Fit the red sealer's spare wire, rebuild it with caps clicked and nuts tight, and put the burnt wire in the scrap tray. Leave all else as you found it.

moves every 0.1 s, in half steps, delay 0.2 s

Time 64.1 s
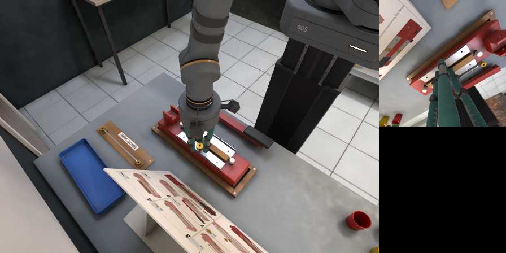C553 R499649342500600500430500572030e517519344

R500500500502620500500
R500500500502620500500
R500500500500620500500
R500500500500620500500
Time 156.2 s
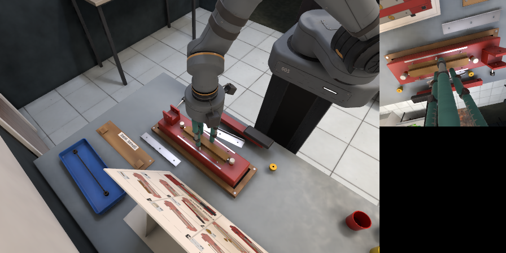C553 R502650350500600500403500524037e536527352

R542510577498486498500
R547534587500482498500
R541550575500482500500
R531556549500484500500
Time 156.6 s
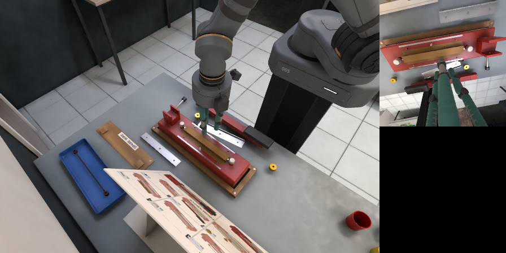C553 R509648363500600499401500516025e539524362

R517548526502488498500
R507534511502492498500
R500518502
hold
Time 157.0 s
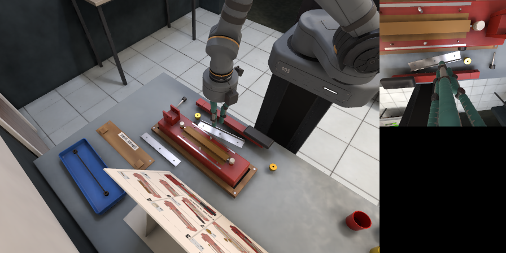C553 R515658372500600499400500505018e535529368

hold
hold
R502508502
R504516502500502500500
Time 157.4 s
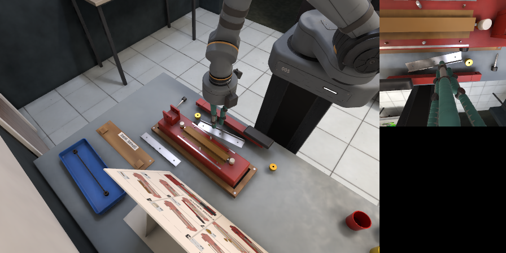C553 R515660372500600500400500504018e533530368

R504522502
R502522500
R502518500
R500512500
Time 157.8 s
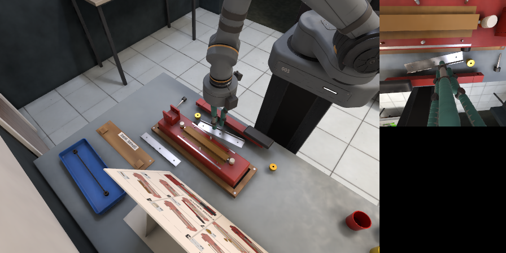C553 R516663373500600500400500505018e532533369

R500508500
hold
hold
R500500500500500502481
